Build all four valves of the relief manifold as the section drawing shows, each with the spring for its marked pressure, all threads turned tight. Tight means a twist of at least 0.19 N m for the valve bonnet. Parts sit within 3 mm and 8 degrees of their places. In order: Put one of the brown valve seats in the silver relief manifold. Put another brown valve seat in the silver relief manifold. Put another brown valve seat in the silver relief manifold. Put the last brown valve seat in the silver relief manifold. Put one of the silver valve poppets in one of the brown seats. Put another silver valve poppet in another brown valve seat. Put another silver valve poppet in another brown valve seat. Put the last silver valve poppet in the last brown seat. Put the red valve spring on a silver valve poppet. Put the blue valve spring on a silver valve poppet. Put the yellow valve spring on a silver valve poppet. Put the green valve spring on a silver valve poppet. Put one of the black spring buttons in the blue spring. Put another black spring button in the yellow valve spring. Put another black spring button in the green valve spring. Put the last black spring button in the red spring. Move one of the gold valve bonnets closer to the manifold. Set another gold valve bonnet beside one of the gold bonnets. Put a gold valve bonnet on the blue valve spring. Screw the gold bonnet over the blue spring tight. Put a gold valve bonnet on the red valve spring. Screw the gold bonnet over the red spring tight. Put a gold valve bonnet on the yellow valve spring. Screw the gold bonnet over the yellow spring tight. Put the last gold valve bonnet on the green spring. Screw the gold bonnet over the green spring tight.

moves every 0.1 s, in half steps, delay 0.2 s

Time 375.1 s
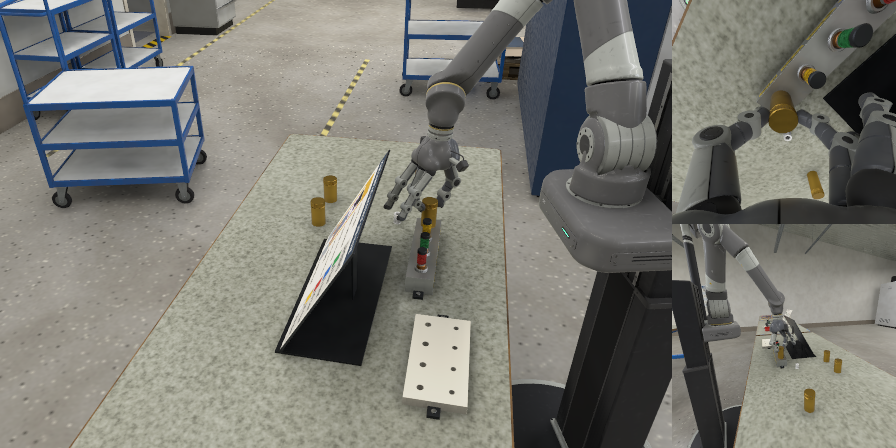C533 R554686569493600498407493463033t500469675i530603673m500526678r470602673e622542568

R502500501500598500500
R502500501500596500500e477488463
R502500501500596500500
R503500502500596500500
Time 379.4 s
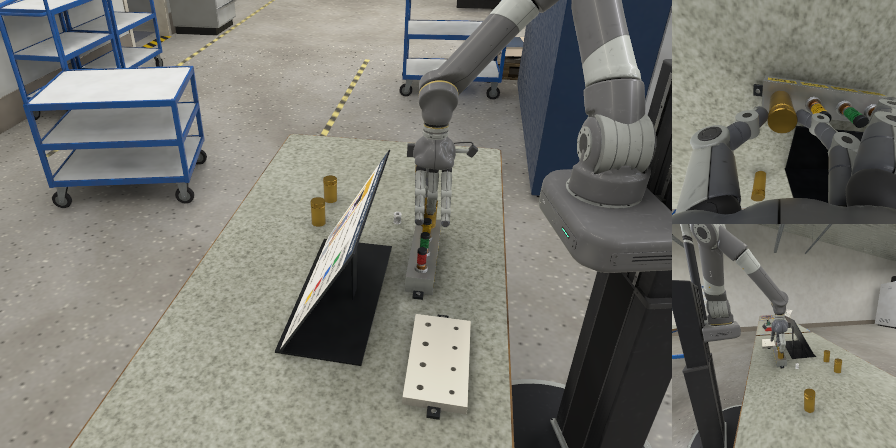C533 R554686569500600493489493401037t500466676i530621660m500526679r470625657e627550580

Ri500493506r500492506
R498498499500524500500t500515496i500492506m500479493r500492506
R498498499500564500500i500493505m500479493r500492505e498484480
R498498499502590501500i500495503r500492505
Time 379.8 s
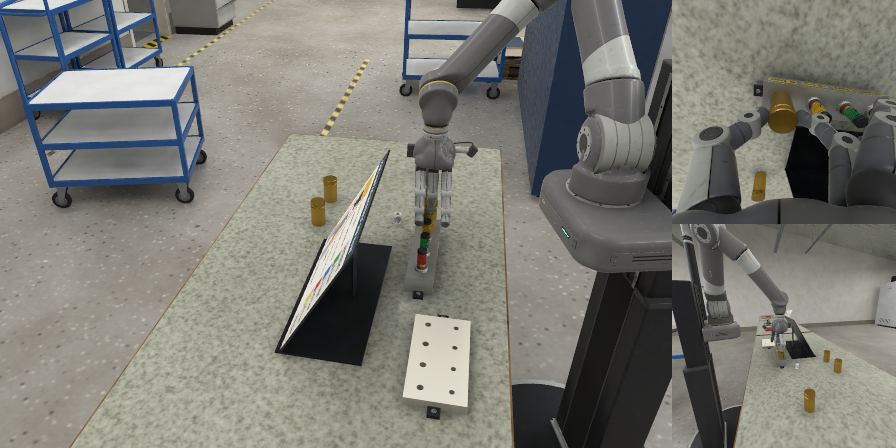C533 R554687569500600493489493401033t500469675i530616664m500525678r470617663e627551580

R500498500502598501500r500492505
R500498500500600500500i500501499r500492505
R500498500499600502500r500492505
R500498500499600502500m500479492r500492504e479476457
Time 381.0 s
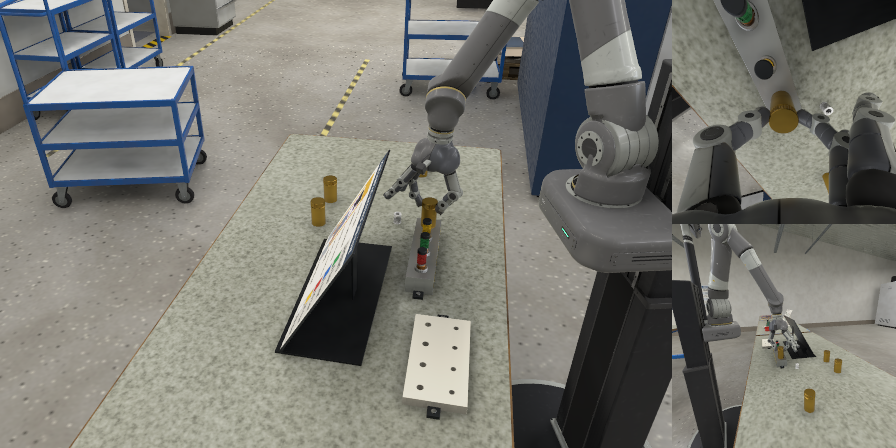C533 R553687569494600504418493557033t500470676i530603673m500526678r470596676e613537554

R504498500500536500500
hold
hold
Rt500510497i500504498m500483494r500499500
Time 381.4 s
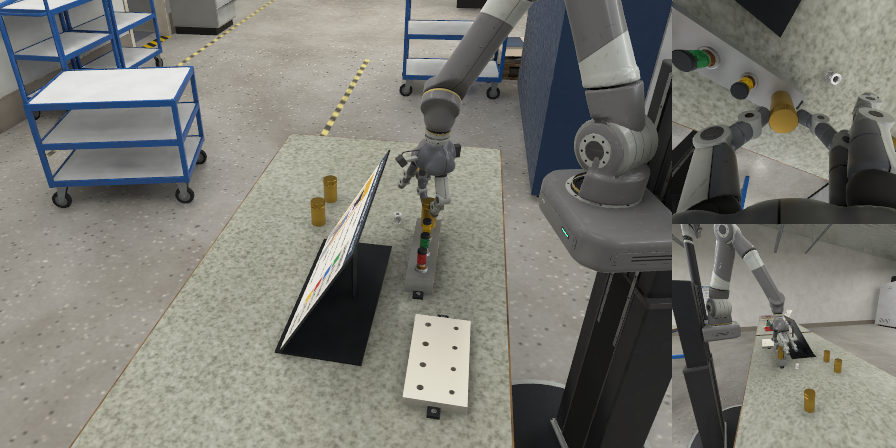C533 R553687569498600507468493594033t500469676i530603673m500526678r470595676e609536549

Rt500503499i500501499m500494498
R504498500500496500500t500499500i500501500m500501500r500501500
R504498500501488498500t500498500i500499501m500502500r500501500
R503500499501456498500t500497500i500496503m500503500e513502517
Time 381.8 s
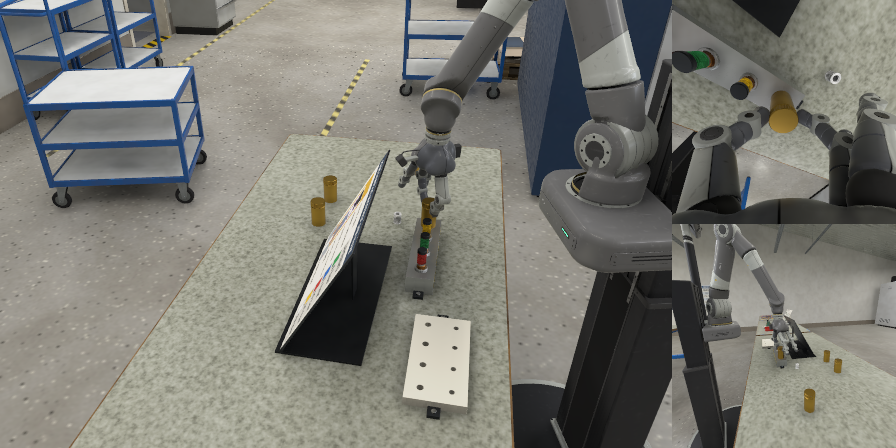C533 R553687570497600507469493595035t500469676i530604673m500527678r470594676e609536549

R501500498498420499500t500496500m500504500
R502500501498404499500t500496500i500510493m500506500r500514492
R500500500500402500500t500498500i500510493r500518489
R498502499500404500500i500518487m500502500r500523485
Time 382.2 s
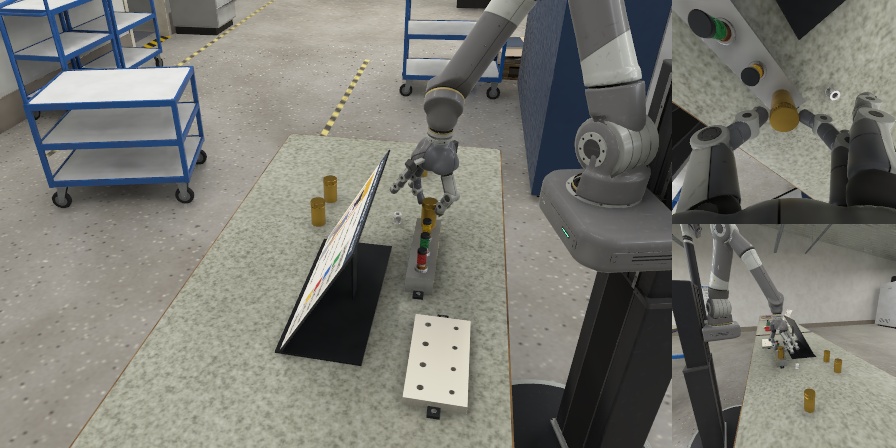C533 R554686569496600506440493579041t500466676i530602674m500530679r470596676e612537552

R500502500500404500500i500513491r500517488e527514544
R502500501500404500500
R502500501498404499500i500514489r500506495
R498500499498402499500i500509492
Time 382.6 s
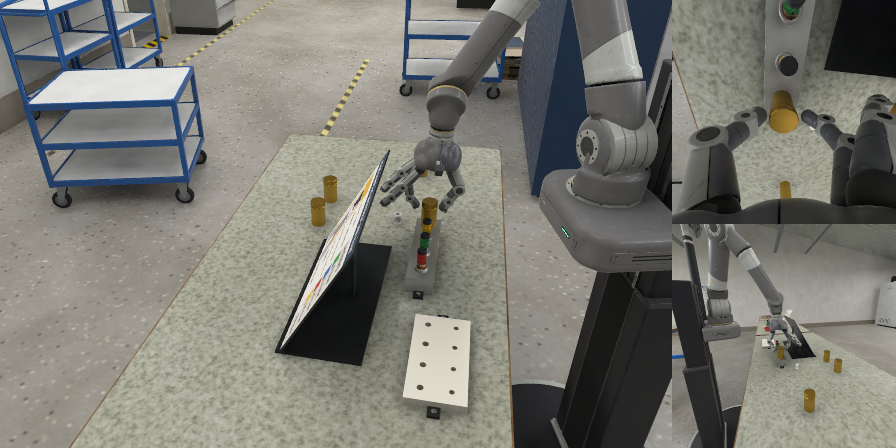C533 R554687569493600501401493507047t500464676i530614666m500534679r470620661e617539560

R500500500500404500500r500502498e527526548
R500500500500404500500
R500500500500404500500r500501499
R499500502500404500500
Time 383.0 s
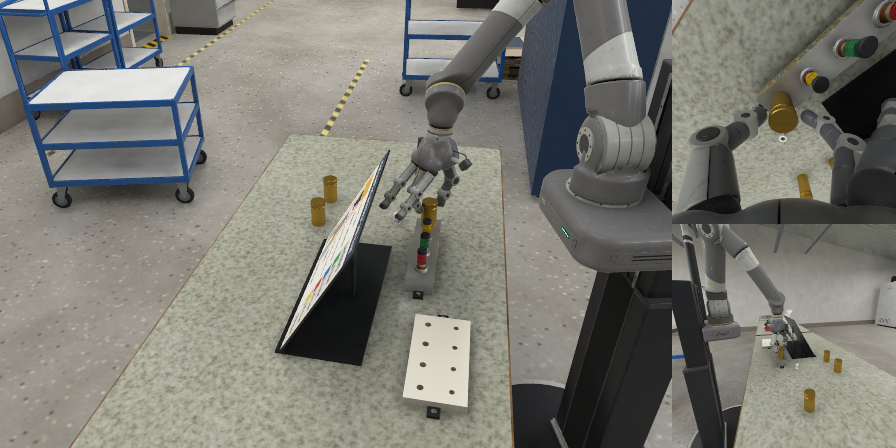C533 R554687569495600496423493437047t500464676i530624658m500534679r470624657e623543570

R500500500500410500500
R500500500500446500500
R500500500500484500500
R501500498501498498500
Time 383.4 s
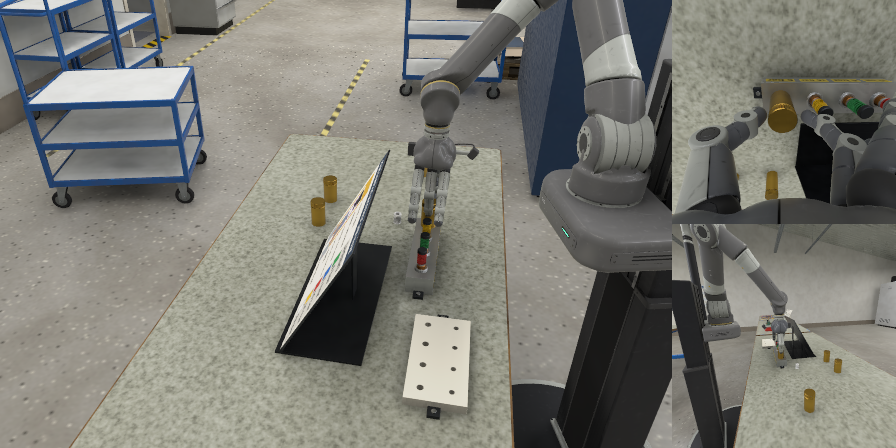C533 R554686569498600493476493403047t500464676i530624657m500534679r470624657e627549579

Re501504503
hold
hold
Rt500504500m500495499
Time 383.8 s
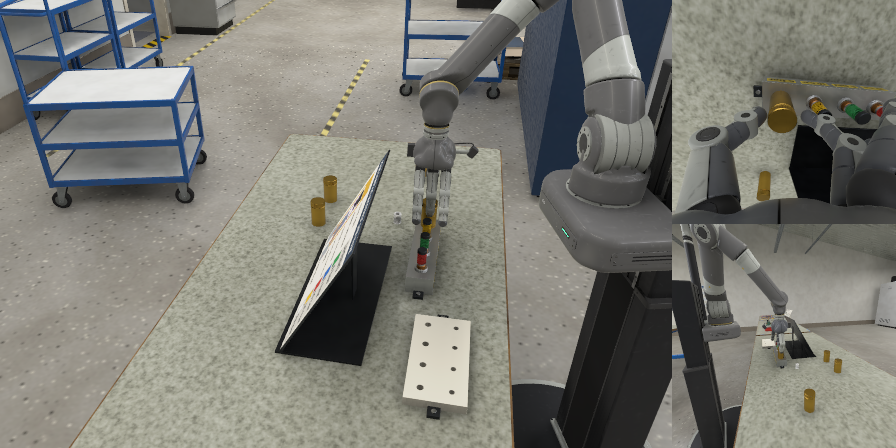C533 R554687569499600493483493402047t500464676i530624657m500534679r470624657e627550580

Rt500505500m500494499
Rt500505500m500494500
Rt500501500m500495500
R498500499t500499500m500495500
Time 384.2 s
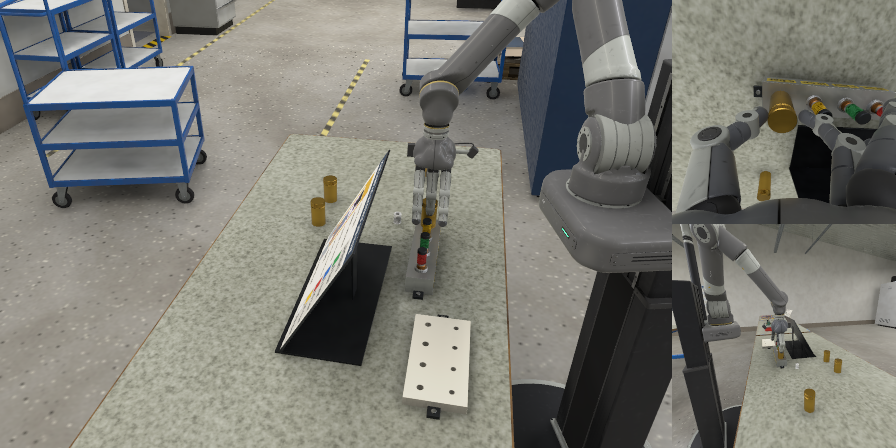C533 R554686569499600493483493402040t500467676i530624657m500530678r470624657e627550580

Rm500495500
Rt500506499i500499501m500494498r500499501
Rt500512497i500493506m500487495r500495504
R500500500500508500500t500517495m500481492r500493506
R500500500500542500500i500492506m500481493r500492506
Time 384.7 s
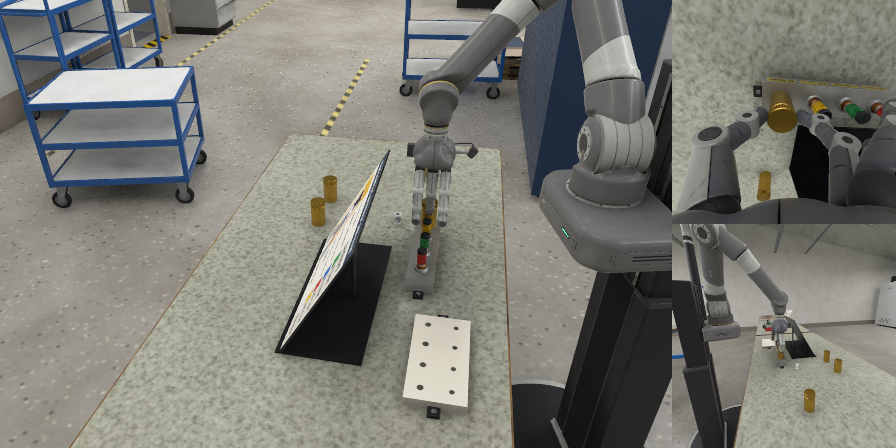C533 R554686569499600493483493402037t500466676i530624657m500526678r470624657e627550580

R500500500500578500500i500492506m500480493r500492506
R500500500500594500500t500514496i500492506r500492506
R499500502499598502500i500492505r500492505
R500500500499598502500i500492505r500492505e483474458
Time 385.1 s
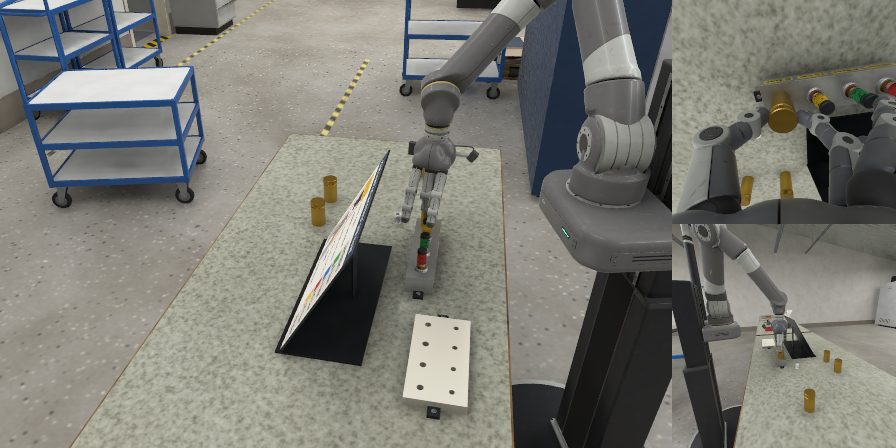C533 R554687569498600494462493408034t500469675i530617663m500526678r470617663e625548576

R500500500500598500500i500492505r500492505
R500500500500598500500i500492505r500492504
R502500501500596500500i500492505r500492504e474480457
R502500501500596500500i500493504r500493504
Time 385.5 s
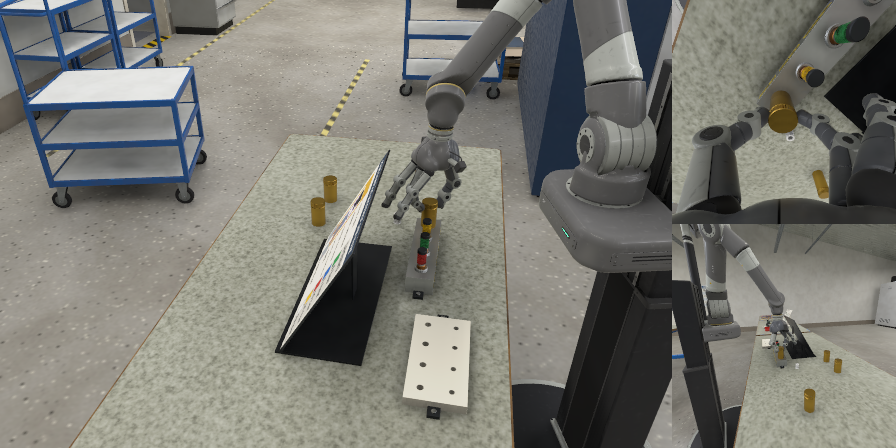C533 R554687569494600498405493468033t500469675i530606670m500526678r470607670e621542566

R502500501500598500500
R502500501500598500500i500498501r500496503e477490463
R502500501500598500500r500496502
R503500502500598500500
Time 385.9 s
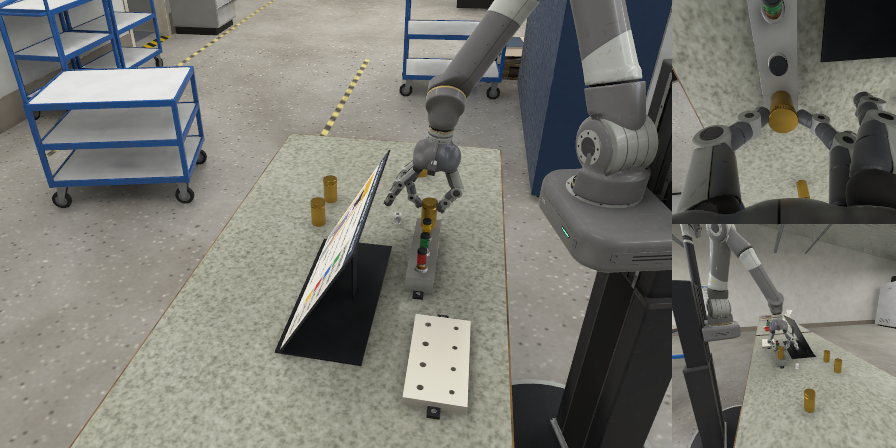C533 R553687569493600502406493533033t500469675i530599675m500526678r470599674e615538557

R504500500501590498500
R503500499501554498500
R504500500500518500500
hold
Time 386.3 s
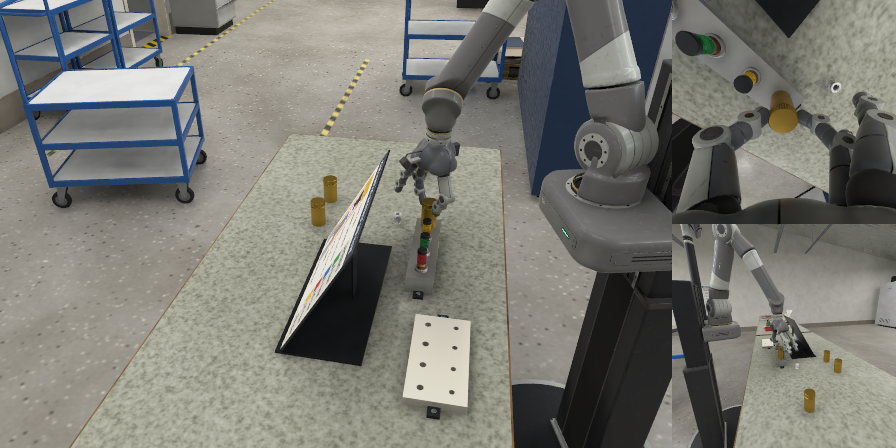C533 R553687570497600506461493592033t500469675i530597676m500526678r470595676e609536550

hold
R503500499t500510497i500499500m500484495
R503500499501498498500t500503499i500499500m500495498
R503500499501496498500t500499500i500501500m500501500
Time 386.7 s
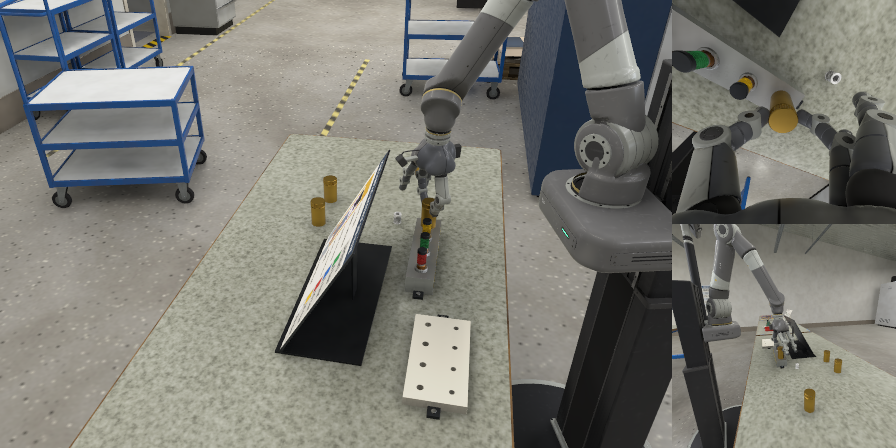C533 R553687570497600507469493595033t500469675i530597676m500526678r470595676e609536549

R503500499500490500500t500498500i500501500m500502500e507500509
R504500500500454500500t500497500m500503500e515502518
R503500499500418500500t500496500m500503500
R500500500500402500500
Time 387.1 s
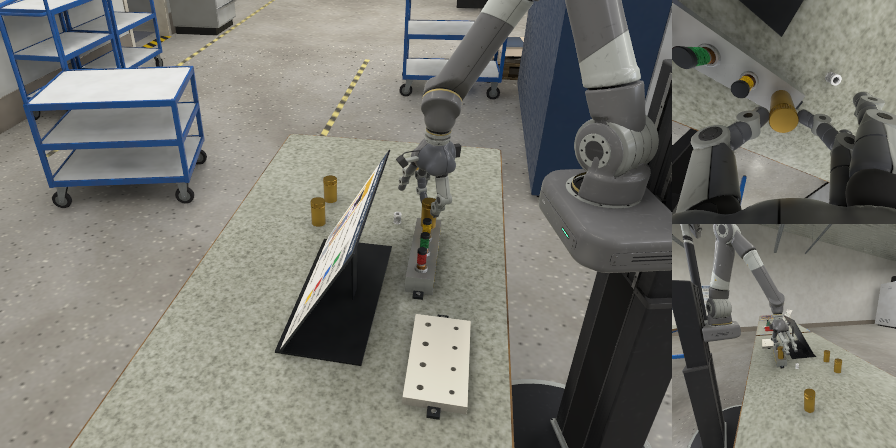C533 R554687570497600507461493592038t500467676i530598676m500529678r470595676e609536550

R500500500498400499500t500499500i500503498m500503500r500504498
R500500500498400499500i500514492r500515492e528512542
R499500502500400500500i500520487m500502500r500517491
R499500502500400500500i500520487r500516490
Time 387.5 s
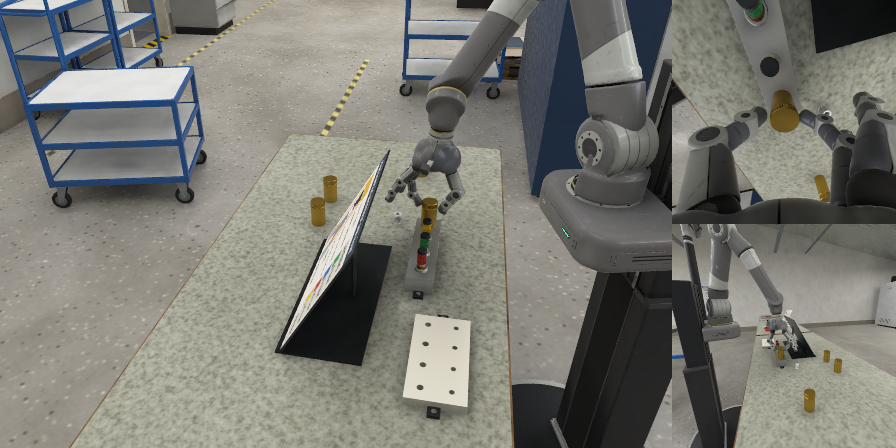C533 R554687569494600503409493541044t500465676i530599675m500532678r470596675e614537555

R500500500500402500500i500514489r500515489e531522551
R500500500500402500500t500499500i500509493r500513490
R500500500500400500500r500509493
R500502500500400500500i500503497r500506496
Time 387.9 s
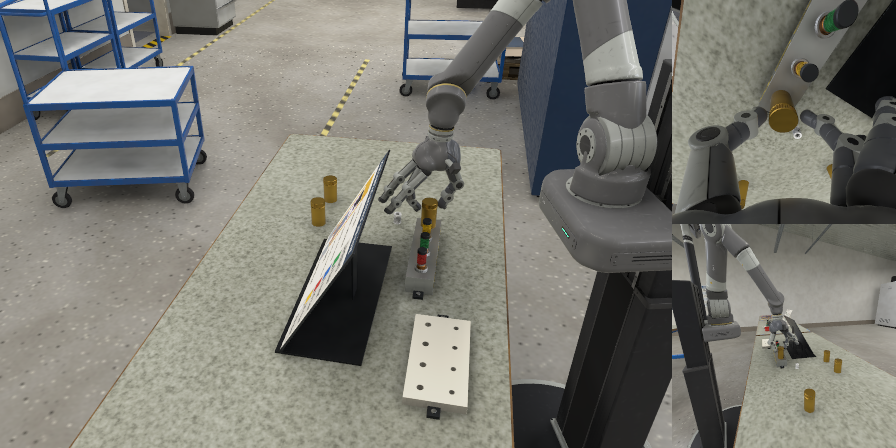C533 R554687569493600498406493466045t500465676i530620661m500533678r470616663e621541565

R500502500500402500500i500501499e520532549
R500500500501402498500
R500500500501402498500
R498500499500416500500
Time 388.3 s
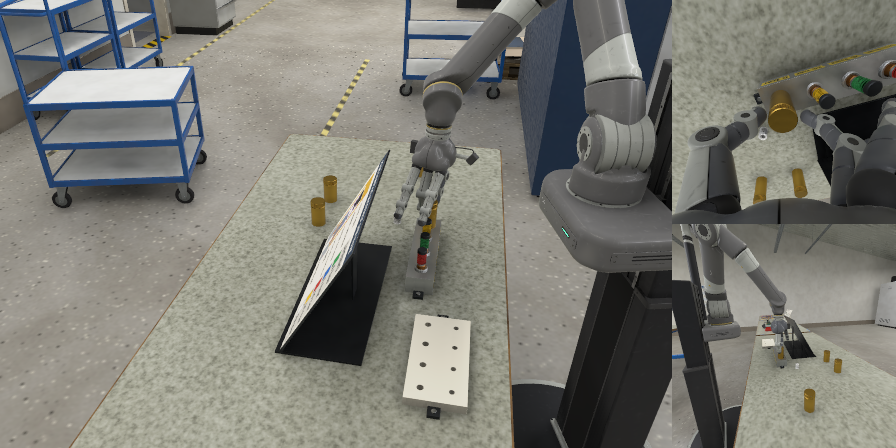C533 R554687569496600494457493410046t500464676i530624657m500533678r470625657e626547576

R500500500500456500500
hold
hold
Rt500502500m500497500
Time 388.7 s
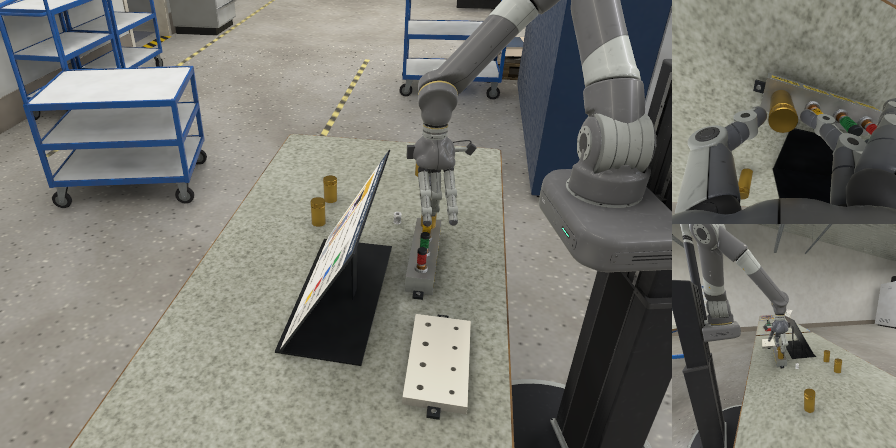C533 R554687569500600493505493400046t500464676i530625657m500533678r470625657e627552582

Rt500504500m500495500
Rm500495500
Rt500504500m500495500
Rt500504500m500495500
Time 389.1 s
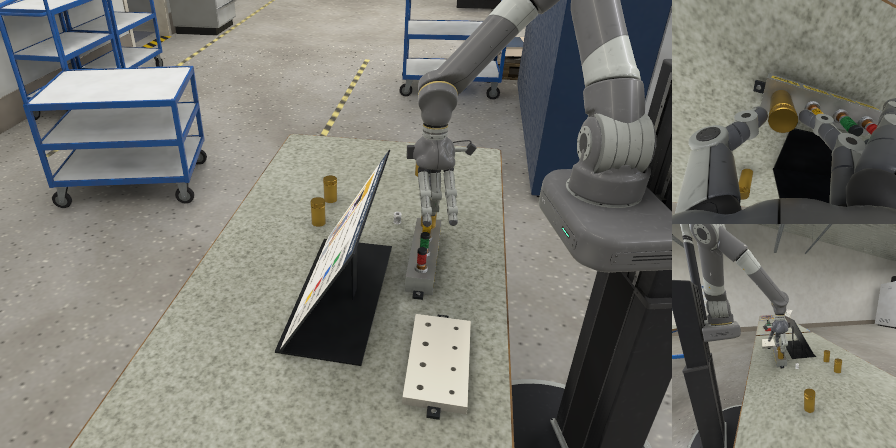C533 R554687569500600493504493400041t500466676i530625657m500530678r470625657e627552582

Rt500499500m500495500
Rt500503499i500499501m500495498r500499501
Rt500508498i500494505m500487496r500495504
R500500500500502500500t500514496i500493506m500481493r500493506
R500500500500534500500t500514496i500493506m500481493r500493506e488482477
R500500500500576500500t500514496i500492506m500480493r500492506
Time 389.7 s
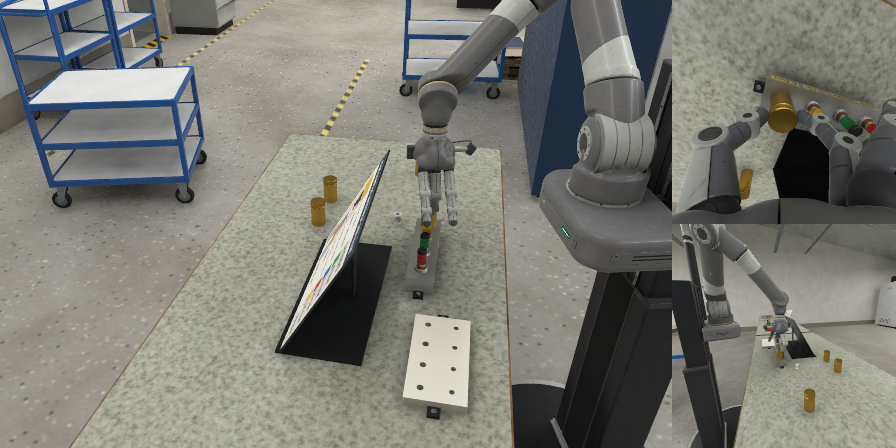C533 R554687569500600493504493400036t500467676i530624657m500526678r470624657e627552582

R499498497500596500500i500492506r500492506
R500498500500600500500i500492506r500492506
R500500500500600500500i500492505r500492505
R500500500500598500500i500492505r500492505
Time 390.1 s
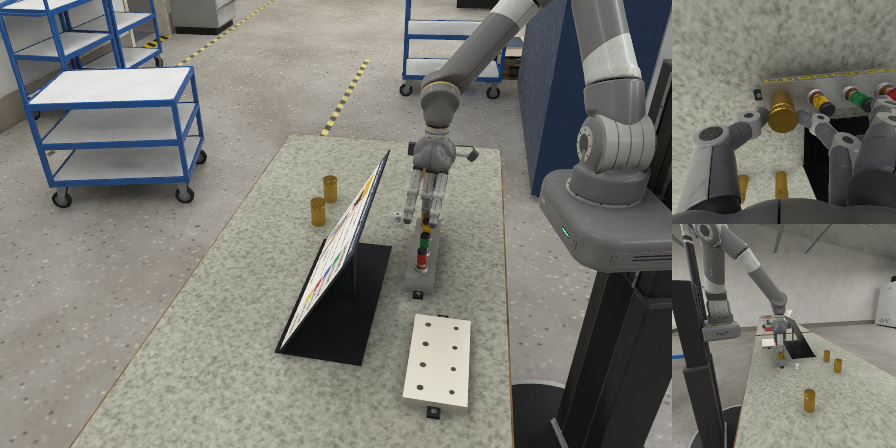C533 R554687569498600494466494406034t500469675i530615665m500526678r470615665e624546575

R500498500499598502500
R500498500499600502500i500494503r500494503
R500500500500600500500
R500500500500600500500i500495502r500495502
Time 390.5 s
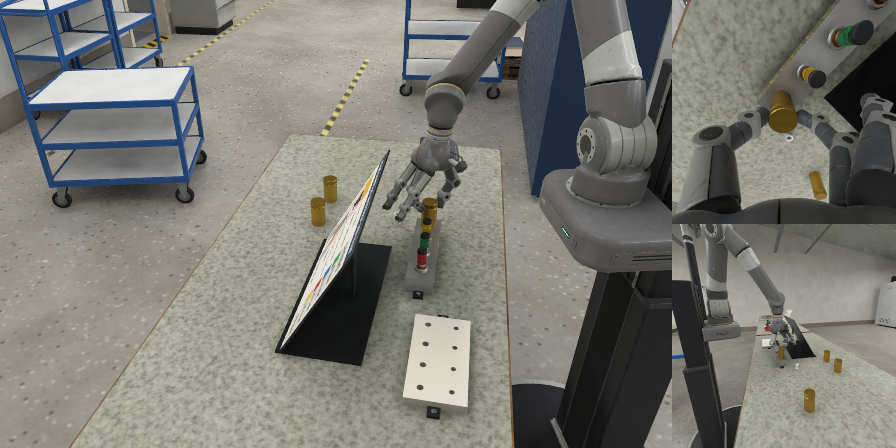C533 R554687569493600498407493465034t500469675i530605672m500526678r470605672e619540564

R502498501500582500500i500495502r500495502e484490468
R503498499500544500500i500495502r500495502
hold
hold
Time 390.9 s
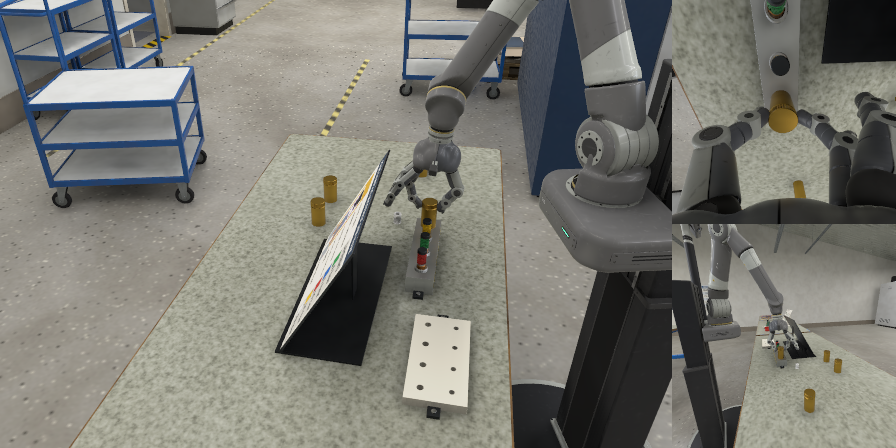C533 R553687569493600502407493535034t500469675i530599674m500526678r470599674e614537555

R502500501500506500500
R502500501500518500500t500519494m500470488
R503500502500548500500t500522492m500466485
R503500502500576500500t500522492m500465484
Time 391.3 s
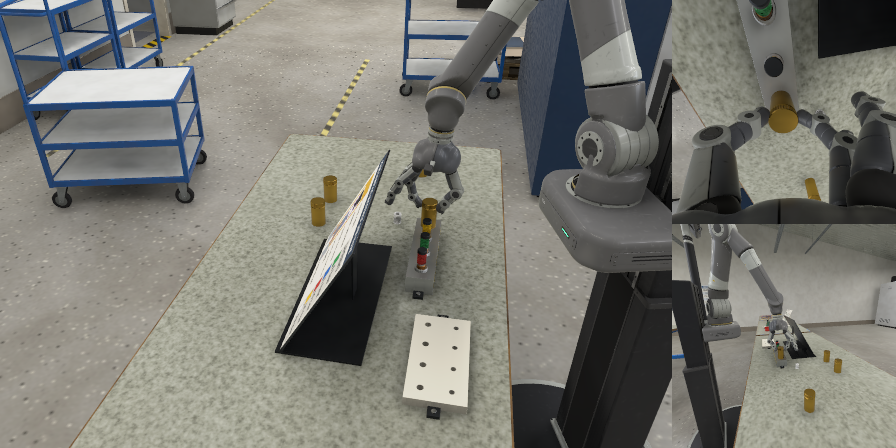C533 R553687569493600503409493541034t500469675i530596676m500526678r470596676e613537554

R503498502500560500500r500499501
Ri500499501
hold
hold
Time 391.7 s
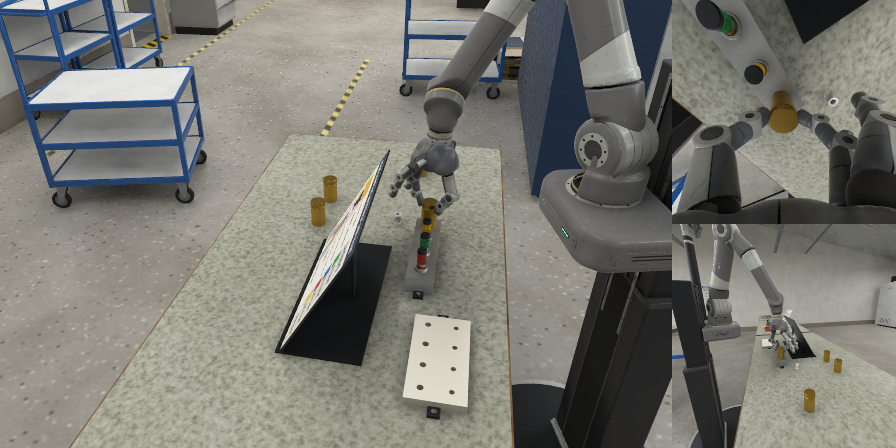C533 R553687569495600505434493575032t500470675i530596676m500526678r470596676e610536550

Rt500512497m500480493
Rt500501500i500500499m500498500
Rt500499500m500501500
Rt500497500i500501499m500502500
Rt500496500m500503500
Rt500492500i500508497m500508500r500507496
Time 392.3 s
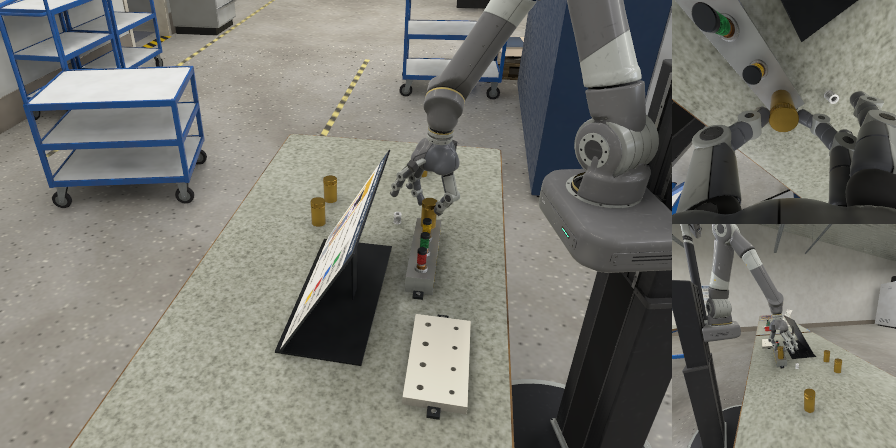C533 R554687570495600505435493576035t500469675i530594676m500528679r470595677e610536550

Ri500515492m500509499r500517491
R498500499t500495500i500517490m500507499r500517490
Ri500516490m500503500r500516490
Ri500514490r500512491
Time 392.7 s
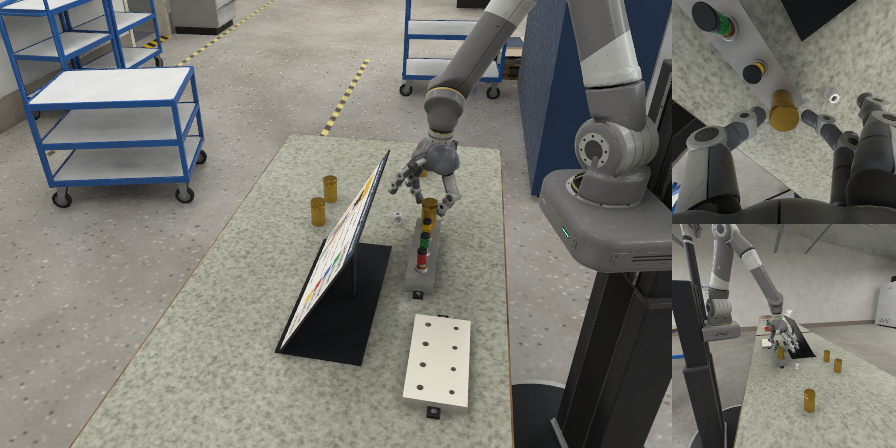C533 R554687570495600505435493576050t500462675i530605671m500536678r470605671e611536550

R500494500i500511491r500512491
R500480500i500508494r500508493
R500462500r500505495
R496448502
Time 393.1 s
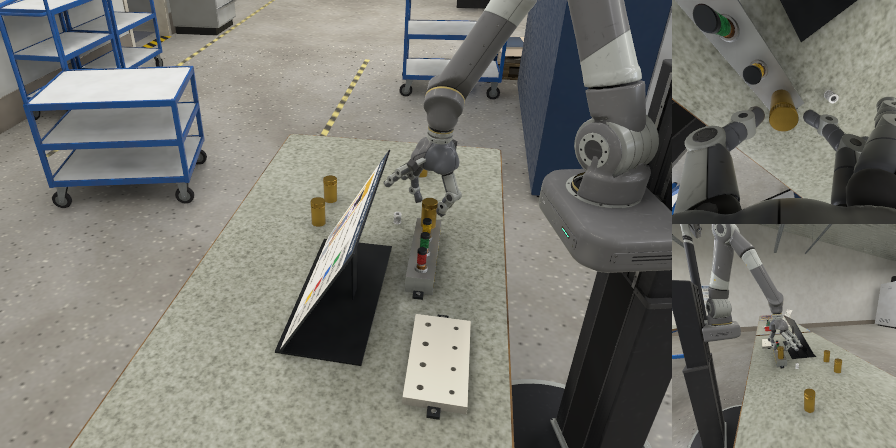C533 R554686569495600505435493576053t500461675i530621660m500537678r470621660e611536550

R479442508499492497500
R455444518498478496500e509500505
R435454527497470498500r500501500
R431466531498466499500
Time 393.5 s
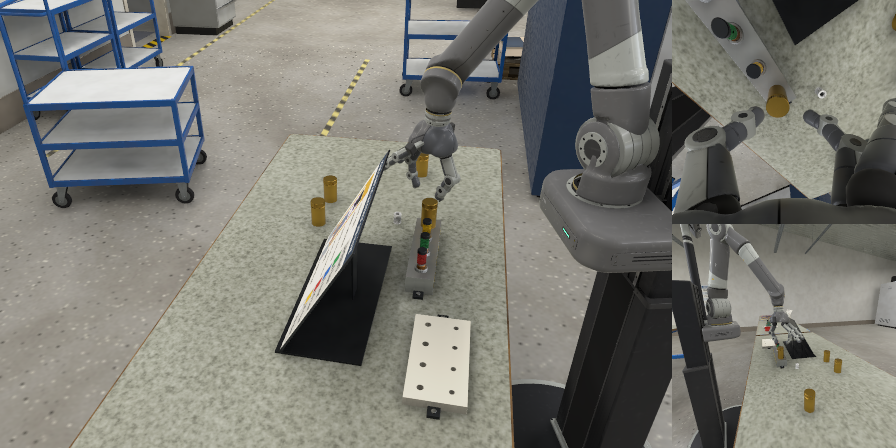C533 R550674571496600505431493572053t500461675i530624657m500537678r470624657e616533543

R429474526498462499500
R430482524499462497500
R432490525501464498500
R433496523500464500500
